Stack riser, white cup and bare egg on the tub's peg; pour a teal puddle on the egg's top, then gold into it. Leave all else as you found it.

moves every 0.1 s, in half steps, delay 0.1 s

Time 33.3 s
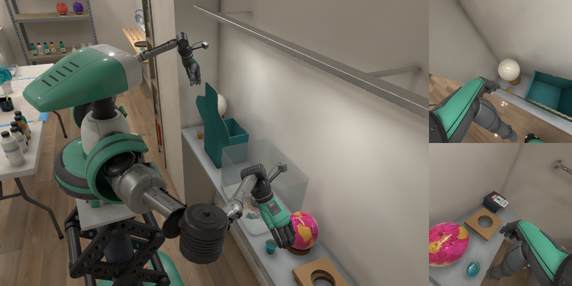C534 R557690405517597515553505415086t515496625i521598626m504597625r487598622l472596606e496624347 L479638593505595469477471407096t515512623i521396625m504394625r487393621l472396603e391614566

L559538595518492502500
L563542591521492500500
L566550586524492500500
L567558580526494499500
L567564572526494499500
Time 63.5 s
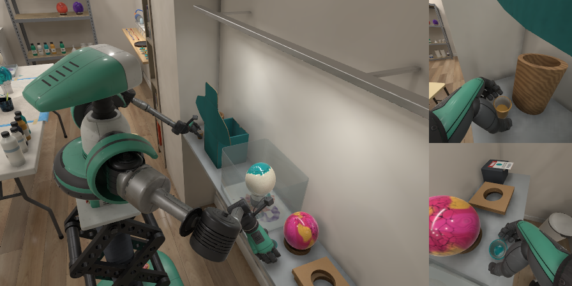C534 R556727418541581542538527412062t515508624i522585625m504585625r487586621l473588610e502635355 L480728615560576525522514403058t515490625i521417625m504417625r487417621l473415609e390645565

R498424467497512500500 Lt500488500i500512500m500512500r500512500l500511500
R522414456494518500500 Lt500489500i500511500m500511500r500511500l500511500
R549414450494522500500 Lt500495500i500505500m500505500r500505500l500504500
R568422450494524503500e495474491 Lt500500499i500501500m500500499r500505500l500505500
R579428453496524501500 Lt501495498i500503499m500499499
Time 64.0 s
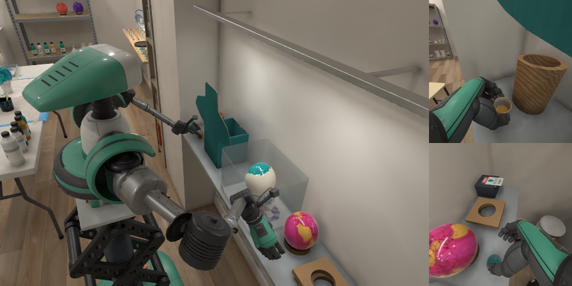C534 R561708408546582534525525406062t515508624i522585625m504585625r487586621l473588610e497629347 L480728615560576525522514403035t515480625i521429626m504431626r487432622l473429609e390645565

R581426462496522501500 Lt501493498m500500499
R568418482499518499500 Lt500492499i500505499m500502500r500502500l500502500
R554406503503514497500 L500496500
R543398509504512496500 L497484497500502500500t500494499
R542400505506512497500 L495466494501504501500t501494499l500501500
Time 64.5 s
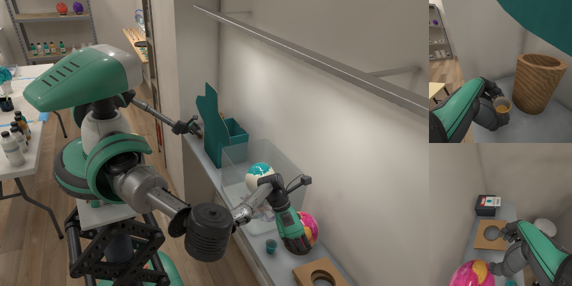C534 R578687402550582526510525404062t515508624i522585625m504585625r487586621l473588610e500624351 L480728615560576525522514403034t515478624i521429626m504430625r487435622l473433609e390644565

R537418499506508497500 L486444488501506504500
R529440496 L481426476500508506500
R516466494 L472414463500510508500
L468408456500510508500
R499498499500502500500 L465406449499510511500
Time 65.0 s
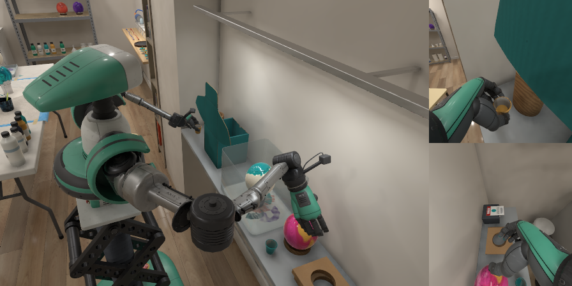C534 R585671402552581526506527404062t515508624i522585625m504585625r487586621l473588610e501622352 L475712609558579521515515402034t515478624i521429626m504430625r487435622l472433609e376636565

L465406443499512511500
L465406437499512514500
L468406435499512514500
R500500500 L471406432499512514500
L475410431499514514500
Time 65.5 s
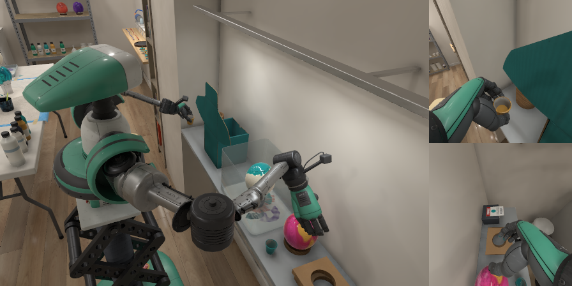C534 R585671401553581526505527404062t515508624i522585625m504585625r487586621l473588610e501622352 L466688594551585516504516401034t515478624i521429626m504430625r487435622l472433609e359628560

L483410427501516516500
L488410424503518516500
L501412421503520516500
L511414420503522516500
L527418416503526516500
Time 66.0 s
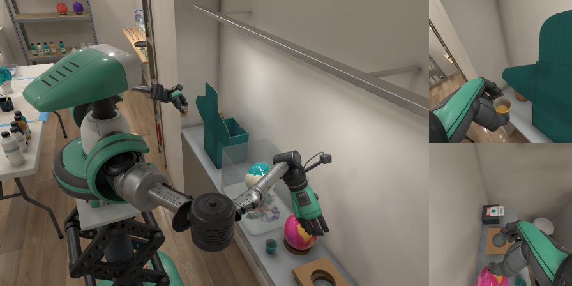C534 R585671401553581526505527404062t515508624i522585625m504585625r487586621l473588610e501622352 L463666576542590512487518403034t515478624i521429626m504430625r487435622l472433609e355625558

L538424417505528514500
L551432416506530513500
L560438417508532512500e588488532
L567444416508534512500e596480529
L572450416508534509500e602474521
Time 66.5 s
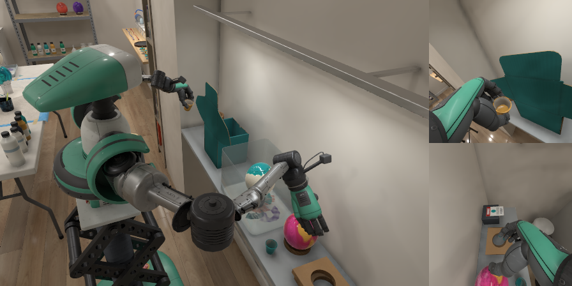C534 R585671402553581526505527404062t515508624i522585625m504585625r487586621l473588610e501621353 L473649555533594508461521410034t515478624i521429626m504430625r487435622l472433609e373623565

L575462416507534507500e600480515
L577466418507536505500e596476505
L575474413505538503500t501494499i499505499m500503499
L573480410504538499500
L570490407502538496500
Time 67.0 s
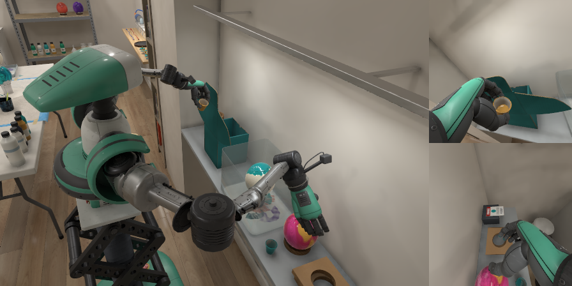C534 R585671402553581526505527404062t515508624i522585625m504585625r487586621l473588610e501622353 L492640533530595505435524428033t515478624i521429625m504431625r487435622l472433609e397618566

L567496407500538494500
L566506406499538493500
L566512406499538490500e565506482
L567522410496538490500e559512482
Re499492501 L571526415496538490500e556518482
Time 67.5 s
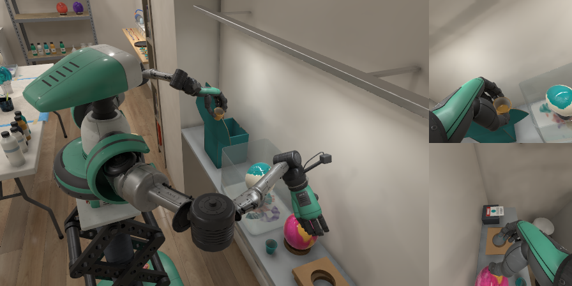C534 R585671402553581526505527404062t515508624i522585625m504585625r487586621l473588610e501622353 L509641509534594495416528453033t515478624i521429625m504431625r487435622l472433609e415619562

L576536423496536490500e556526479
L584540432498536489500e555524475
L591548445498534491500
L596546457498532491500
L597552467499528493500
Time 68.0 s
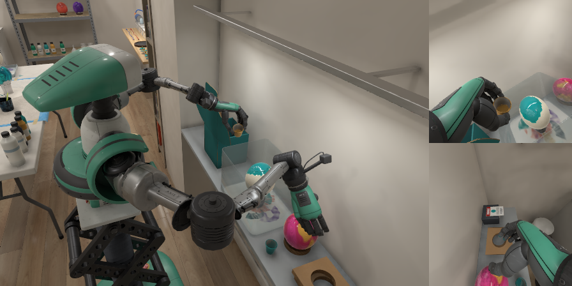C534 R585671401553581526505527404062t515508624i522585625m504585625r487586621l473588610e501620353 L529650491536591481408533480033t515478624i521429625m504431625r487435622l472433609e429625555

L595554477500526494500
L589558485502524496500
L578558491502522496500
L555552496503518497500
L534544499501512499500e517510482
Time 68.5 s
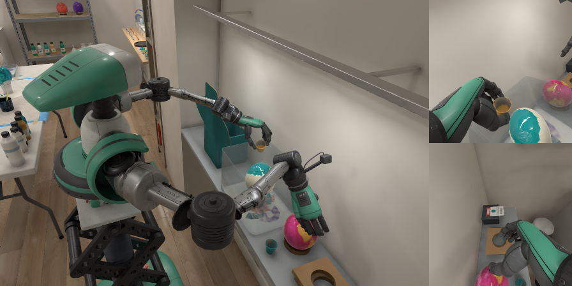C534 R585671401553581526505527404062t515508624i522585625m504585625r487586621l473588610e501620353 L551664485534590474407536501033t515478624i521429625m504431625r487435622l472433609e441631546

L515530502501508499500e509504492
L508518503
hold
hold
hold
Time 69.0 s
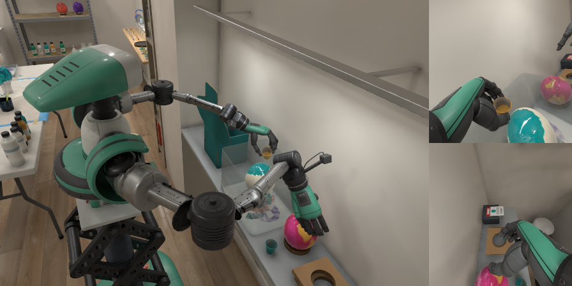C534 R585671402553581526505527404062t515508624i522585625m504585625r487586621l473588610e501621353 L554669485533590473407536506033t515478624i521429625m504431625r487435622l472433609e443632544

hold
hold
hold
Lt499494499i500505499
hold
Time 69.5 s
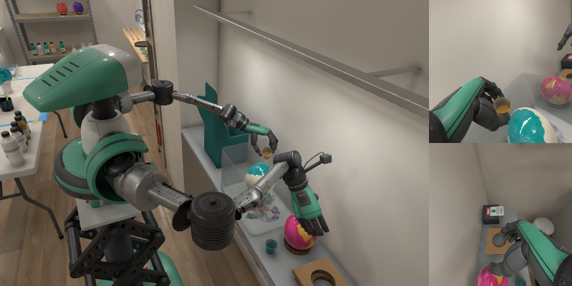C534 R585671401553581526505527404062t515508624i522585625m504585625r487586621l473588610e501621353 L554669485534590473407536506033t515478624i521429625m504431625r487435622l472433609e443632544

L499500499501500499500
L496502496512500495500
L493502493522500488500
L491502490528500486500
L491504487531500483500
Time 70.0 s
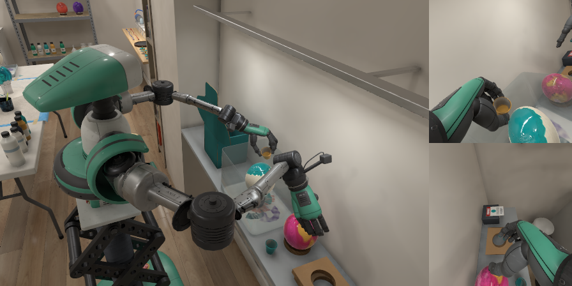C534 R585671402553581526505527404062t515508624i522585625m504585625r487586621l473588610e501621353 L554670484538591482409540510033t514479624i521429625m504431625r487435622l472433609e443633544

L489502485533500483500
L489502485535500482500
L491500487535500482500
L494502487535500482500e509502489
L495500488536500481500t501494499e511498488
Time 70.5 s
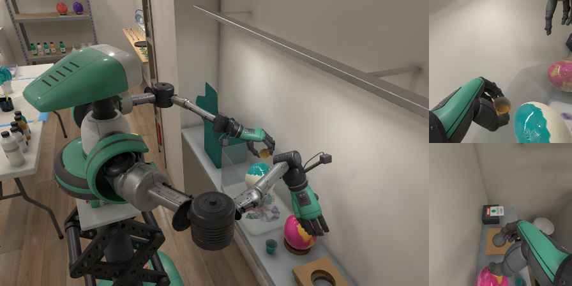C534 R585671401553581526505527404062t515508624i522585625m504585625r487586621l473588610e501621353 L552670482552585508416549522033t514479624i521429625m504431625r487435622l472433609e444635543

L495500488536500481500
L495504491538500482500
L493504490538500482500
L495504491536500481500
L495504491536500481500
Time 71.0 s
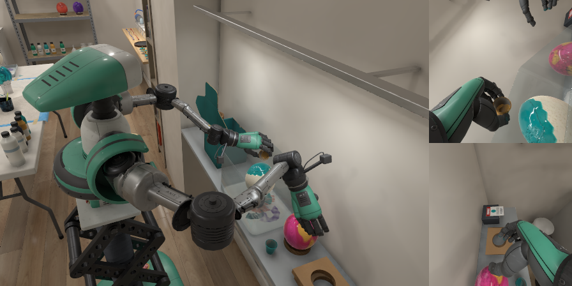C534 R585671401553581526505527404062t515508624i522585625m504585625r487586621l473588610e501621353 L551670480565569533424552539033t515479624i521429625m504431625r487435622l472433609e446636539

L495502488536500481500e514500482
L493500490536500481500
L495500488536500481500
L493504490536498484500
L493502490535498482500
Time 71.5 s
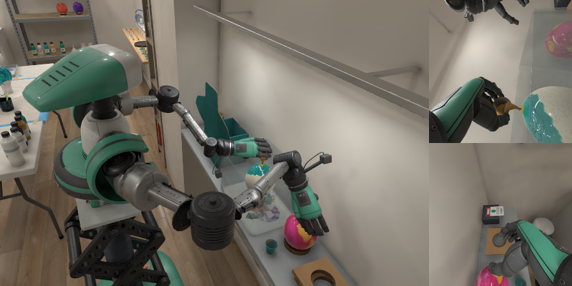C534 R585671401553581526505527404062t515508624i522585625m504585625r487586621l473588610e501621353 L550670479575544550433550556033t515479624i521429625m504431625r487435622l472433609e450637535

L496502493532500485500
L497502494520500490500e508494490
hold
hold
hold
